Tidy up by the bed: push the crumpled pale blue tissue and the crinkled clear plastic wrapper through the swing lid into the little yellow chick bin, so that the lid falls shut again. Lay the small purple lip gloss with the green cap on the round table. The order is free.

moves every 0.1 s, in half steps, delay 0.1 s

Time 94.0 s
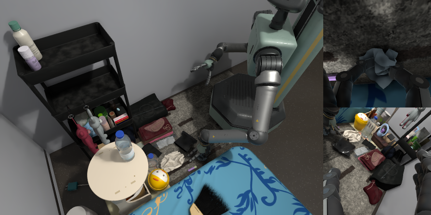C553 R567745510439534428429436530126t500425645i523574647m500574647r477574647e679740587 L567831391500598478598504521010t500520645i523400632m500492647r477400631e619717371

Lt500495500m500505500
L498506498t500495500m500505500
Lt500494500m500504500
Lt500494500
Lt500494500
Lt500493499
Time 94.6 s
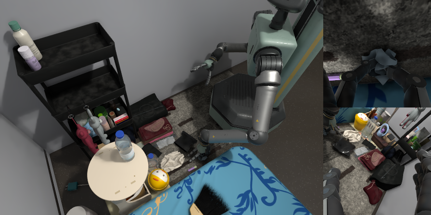C553 R567745510439534428429436530126t500425645i523574647m500574647r477574647e679740587 L567831391500598478598504521000t500515646i523400632m500498647r477400632e619717370

Lt500493499
Lt500492499
hold
Lt500495498m500506498
Lt500486494i500499499m500519490r500499499
L496506498t500478489i500502502m500531481r500502502
Lt500473486i500506504m500536475r500506504
L498506500i500507505m500535475r500507505
Li500506505r500506505
Lt500474486i500507504r500507504
Li500507504r500507504
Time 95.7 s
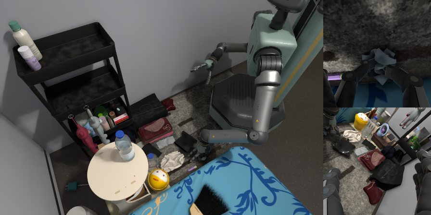C553 R567745510439534428429436530126t500425645i523574647m500574647r477574647e679740587 L567830391500598478598505521000t500514646i523407637m500498647r477407637e619717370

Li500506504r500507504
Li500507504r500507504
Li500507504r500507504
Li500503502
L500488500t500478489i500503501m500529481r500504502
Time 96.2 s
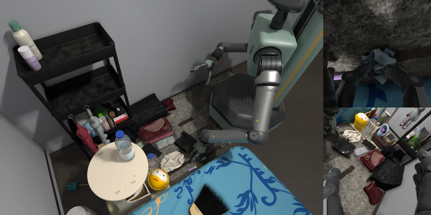C553 R567745510439534428429436530126t500425645i523574647m500574647r477574647e679740587 L567830391500598478598505521000t500514646i523418643m500498647r477418643e619717370

L498462500t500482492i500501500m500524486
L498432498t500486494m500518490
L500412498t500489496i500502501m500515493r500502500
L498402498i500503501m500515493
L494398496e476440472
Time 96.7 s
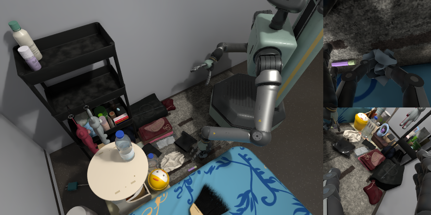C553 R567745510439534428429436530126t500425645i523574647m500574647r477574647e679740587 L567817391499598478598506521000t500514646i523420644m500497648r477422645e619710365

L483408491502496500500m500514493e464424468
L471424484506490504500t500490496e468422472
L466446478511482507500i500499500m500513494r500499500e484428475
L464464476515476509500t500491497i500498499m500511495r500498500e496436478
L456474473517474513500t500493497i500494497m500508496r500494498e501442482
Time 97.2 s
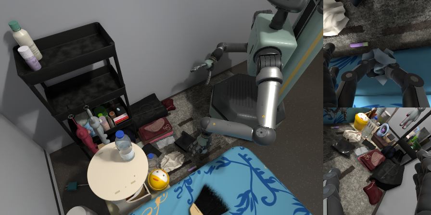C553 R567745510439534428429436530126t500425645i523574647m500574647r477574647e679740587 L562795388497598482596508528000t500514646i523423645m500497648r477423645e613691357

L450482471519474515500i500492496r500492496
L446486472519474513500i500491495r500492495
L444484470519474513500i500493496r500493496
L446486468519474515500i500495497r500495497
L446488468517474515500
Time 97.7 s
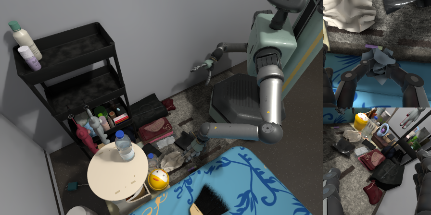C553 R567745510439534428429436530126t500425645i523574647m500574647r477574647e679740587 L548789381488599498585511552000t500514646i523413640m500497648r477413640e613679354

L446490470517474515500i500498499r500498499
L446490472517474515500
L448490470517474513500
L444488470519472513500i500499500
L446488472519474515500
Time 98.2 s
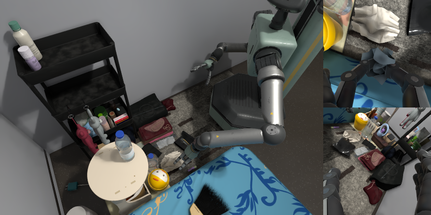C553 R567745510439534428429436530126t500425645i523574647m500574647r477574647e679740587 L533785372474596510568510573000t500514646i523410638m500497648r477409638e617683354

L446490472517474515500
L448490472517474513500i500499499
L450490473517474513500i500498498
L456490477513478511500i500498499
L467492482511484509500i500501500
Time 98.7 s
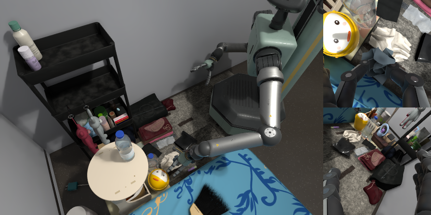C553 R567745510439534428429436530126t500425645i523574647m500574647r477574647e679740587 L518782364459590518546503589000t500513646i523408638m500497648r477409638e616690356

L479494487507490508500
Li500501500
Li500501500
Li500500501
hold
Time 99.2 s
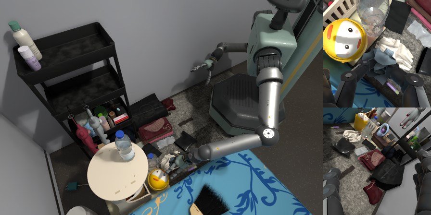C553 R567745510439534428429436530126t500425645i523574647m500574647r477574647e679740587 L513780361454586519539500592000t500513646i523409638m500497648r477409638e616692357

L491510513496500496500
L476520530491500491500i500497498
L463528541487500487500i500496497
L459532547485500485500e437552545
L463532547487500487500e443552548
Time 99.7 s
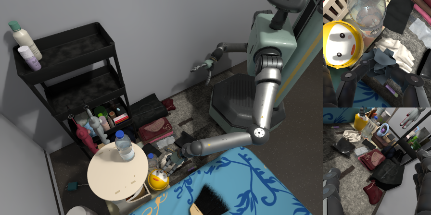C553 R567745510439534428429436530126t500425645i523574647m500574647r477574647e679740587 L507785368460591513539504592000t500513646i523406636m500497648r477409638e608696361

L470530536491500491500
L479530519494500494500i500499499
L488532507
L494524500
L498512500
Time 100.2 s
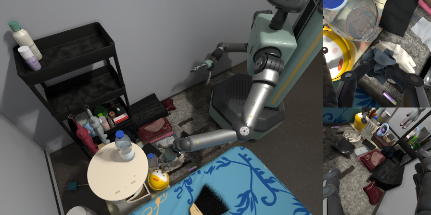C553 R567745510439534428429436530126t500425645i523574647m500574647r477574647e679740587 L501794374467594507539507592000t500513646i523407637m500497648r477409638e597706371

hold
hold
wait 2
L500502500
hold
L500502500
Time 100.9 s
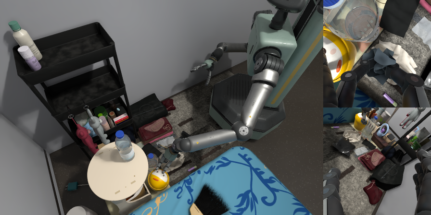C553 R567745510439534428429436530126t500425645i523574647m500574647r477574647e679740587 L501795374466594507539507592000t500513646i523407637m500497648r477409638e596707371

L500502500
hold
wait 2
L502502500
hold
hold
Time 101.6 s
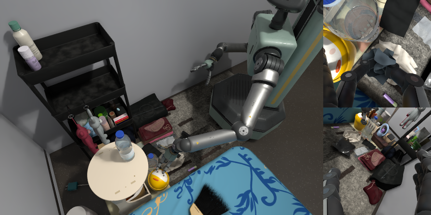C553 R567745510439534428429436530126t500425645i523574647m500574647r477574647e679740587 L501796374466594507539507592000t500513646i523407637m500497648r477409638e596707372

hold
L500502500
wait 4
L500502500
hold
L500502502
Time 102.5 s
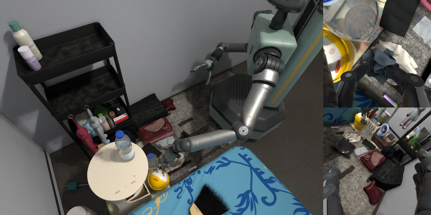C553 R567745510439534428429436530126t500425645i523574647m500574647r477574647e679740587 L501796374466594507539507592000t500513646i523407637m500497648r477409638e596707372

L500502500
L500504500
hold
hold
hold
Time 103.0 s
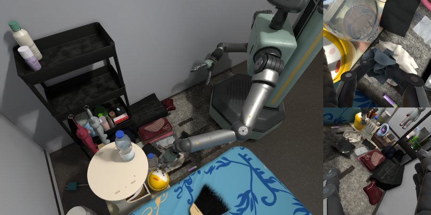C553 R567745510439534428429436530126t500425645i523574647m500574647r477574647e679740587 L501797374466594507539507592000t500513646i523407637m500497648r477409638e596707372

L500494494
L499488490
L499490492
hold
L500500500
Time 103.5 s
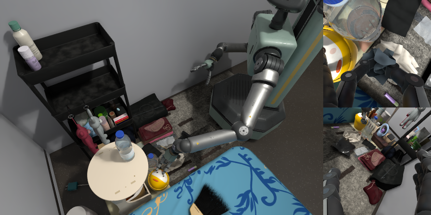C553 R567745510439534428429436530126t500425645i523574647m500574647r477574647e679740587 L501795372466594507539507592000t500513646i523407637m500497648r477409638e596707371

hold
hold
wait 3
L500502500
hold
hold
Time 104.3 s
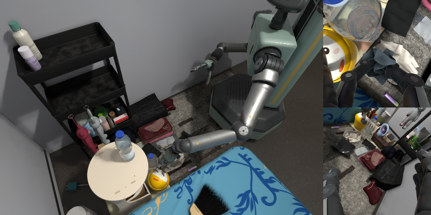C553 R567745510439534428429436530126t500425645i523574647m500574647r477574647e679740587 L501795372466594507539507592000t500513646i523407637m500497648r477409638e596707372

hold
L500502500
hold
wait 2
L500500498
L497502492498500502500
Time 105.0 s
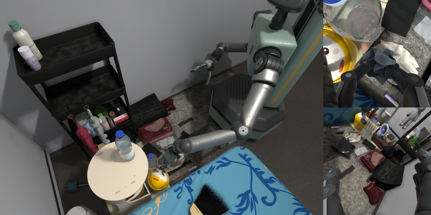C553 R567745510439534428429436530126t500425645i523574647m500574647r477574647e679740587 L501795372466594507539507592000t500513646i523407637m500497648r477409638e596707372

L495502488496500504500
L495502488494500502500
L495502486496500502500
L493500482498500502500
L492500478498500502500
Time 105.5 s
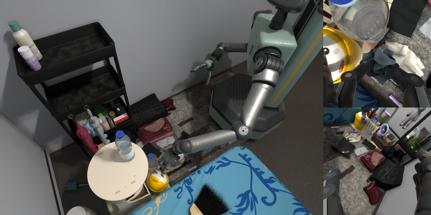C553 R567745510439534428429436530126t500425645i523574647m500574647r477574647e679740587 L499796370464593504539511592000t500513646i523407637m500496648r477409638e596707372

L491500481496500502500
L493502484
hold
Lm500509496
Lm500510496
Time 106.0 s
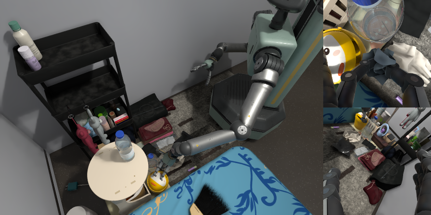C553 R567745510439534428429436530126t500425645i523574647m500574647r477574647e679740587 L497795365463593501538514591000t500513646i523407637m500496648r477408637e595706372

L502502500t500492497i500498499m500511495r500503502
L500502496502504500500i500499499m500512495r500504503
L499504488502512498500i500501500r500505503
L499504482502514498500i500502501
L497506482500510500500i500505503
L495510482498506502500t500491497i500507504r500507504
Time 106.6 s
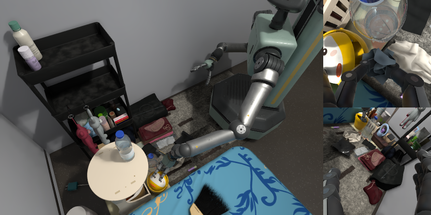C553 R567745510439534428429436530126t500425645i523574647m500574647r477574647e679740587 L497795362464593503544514589000t500514646i523408638m500497648r477406636e593705373

L495512484498502502500
L495510486496500502500i500505503
L495510484494500504500i500504502
L495512486494502504500m500512494r500507504
L495512486496502502500
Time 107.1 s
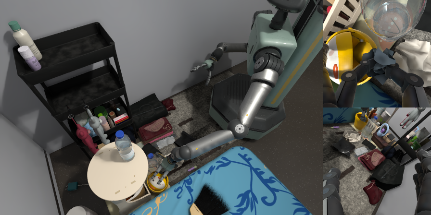C553 R567745510439534428429436530126t500425645i523574647m500574647r477574647e679740587 L495797357461592499545520587000t500513646i523416642m500497648r477408637e592706373

L495508490498500502500
hold
L500502500
L500502500500500500500
hold
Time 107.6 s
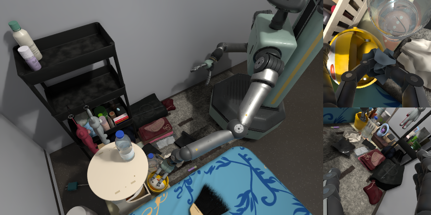C553 R567745510439534428429436530126t500425645i523574647m500574647r477574647e679740587 L494799355460591497545523586000t500513646i523418643m500497648r477410638e591706374

hold
hold
hold
hold
L498506496498498502500
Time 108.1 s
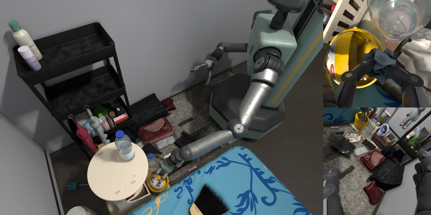C553 R567745510439534428429436530126t500425645i523574647m500574647r477574647e679740587 L494799355460591496545523586000t500513646i523418643m500497648r477410638e591706374

L495510488494498502500
L497512486488498505500
L497508486482498507500
L497510486478498508500r500504502
L497512484476498506500r500503502
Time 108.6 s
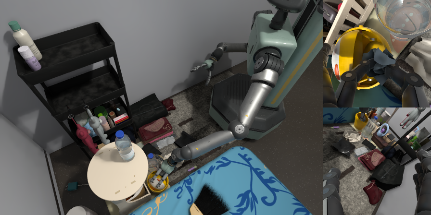C553 R567745510439534428429436530126t500425645i523574647m500574647r477574647e679740587 L493801351456589486543534584000t500513646i523418643m500496648r477414640e593708374

L497510486480498505500t500493497i500498499m500510495
L497506488484498505500t500494497i500497498m500509496r500499500
L500502494490498503500t500497498i500493496m500503497r500494497
L502496502494500502500t500503499i500486491m500493499r500489493
L502494504496500502500t500506499i500484489m500487499r500487491
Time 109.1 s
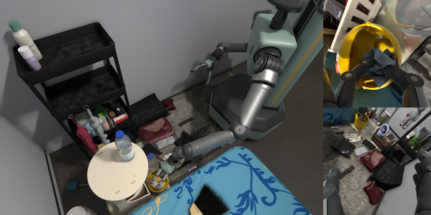C553 R567745510439534428429436530126t500425645i523574647m500574647r477574647e679740587 L493803348454584473540547579000t500513645i523413640m500496648r477413640e595710374

L502494504496500502500t500507500i500487490m500486500r500488491
L504494502496500502500m500490500
L504494502t500505500m500493500r500494496
L502494502498500502500t500505501m500493501
L502494504496500502500t500505501m500494501
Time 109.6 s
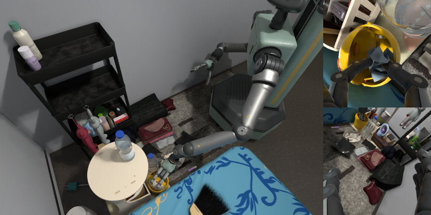C553 R567745510439534428429436530126t500425645i523574647m500574647r477574647e679740587 L494801349452583471539550577015t500517644i523398629m500485646r477397629e598709372

L504494504496500502500t500505501m500494501
L502494504496500502500r500499499
L502496502
hold
Lt500499500i500500501m500503499r500499499
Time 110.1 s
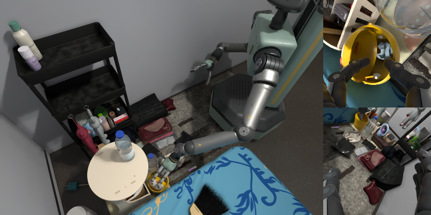C553 R567745510439534428429436530126t500425645i523574647m500574647r477574647e679740587 L494800350451581468538553576022t500521645i523398629m500480647r477399630e600709371

Lt500494498i500502502m500509497r500502502
Li500506505r500505504
Li500506505r500507505
L498498500t500502501i500498498m500495502r500497497
L498498498
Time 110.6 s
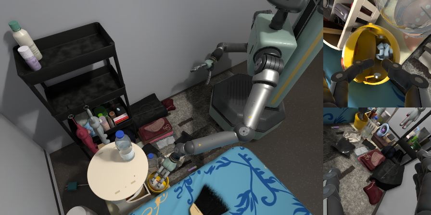C553 R567745510439534428429436530126t500425645i523574647m500574647r477574647e679740587 L494800350451581468538553576009t500516643i523402633m500488644r477405635e600708371

hold
hold
hold
L511482507504500500500r500499499
L521464517506502500500t500503500m500498500
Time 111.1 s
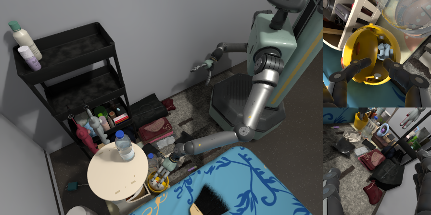C553 R567745510439534428429436530126t500425645i523574647m500574647r477574647e679740587 L494799350451581469538552576018t500519645i523398629m500483646r477398630e599708371

L529452520510504499500t500506500m500494500
L534448524518502497500t500509500m500491500e525442458
L542434527526502494500t500511500m500489500
L549424535532504494500t500512500m500489500
L547432547532510492500t500513500m500488500
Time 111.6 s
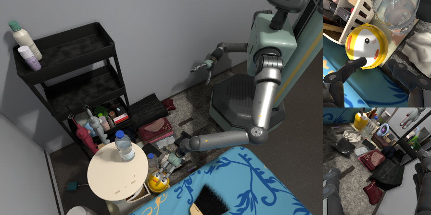C553 R567745510439534428429436530126t500425645i523574647m500574647r477574647e679740587 L504784357452586483542539582037t500528645i523398629m500473646r477397629e607695361

L542448557529516490500t500513500m500488500
L535462568527524490500t500513500m500488500e505432484
L527470576526528492500t500511500m500490500e512482493
L523480577524530492500e512512499
L519488575524530492500
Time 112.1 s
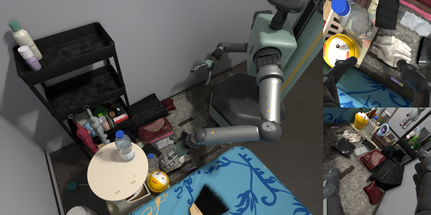C553 R567745510439534428429436530126t500425645i523574647m500574647r477574647e679740587 L514772376459590514560515579071t500545645i523398629m500456647r477397629e610677354

L511502569522528492500
L504512562518526495500e481536513
L498530562510524495500e478570526
L491550567498522494500e465582539
L481566572492522495500
